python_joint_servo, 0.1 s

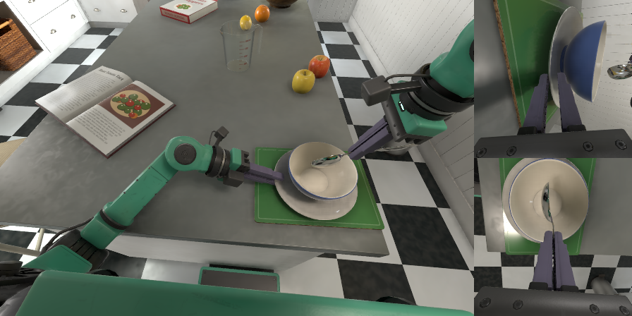R joints 81 73 -57 115 -82 103 -49, 369 -209 144, 12 11 -99, 99 1 12, 2. L joints 13 31 -30 112 -98 63 39, 360 -71 30, 7 -88 -47, 7 -46 88, 13. Torso joints 742. Camera 125 5 453, 56 5 -82, 8 -100 0
right.servo_j([1.416, 1.282, -0.997, 1.999, -1.426, 1.806, -0.854])
right.gripper.move(0.002)
left.servo_j([0.231, 0.544, -0.528, 1.959, -1.714, 1.099, 0.679])
left.gripper.move(0.013)
torso.move(0.742)

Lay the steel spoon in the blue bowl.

right.servo_j([1.364, 1.387, -0.984, 2.092, -1.445, 1.666, -0.977])
right.gripper.move(0.000)
left.servo_j([0.230, 0.544, -0.528, 1.960, -1.715, 1.099, 0.680])
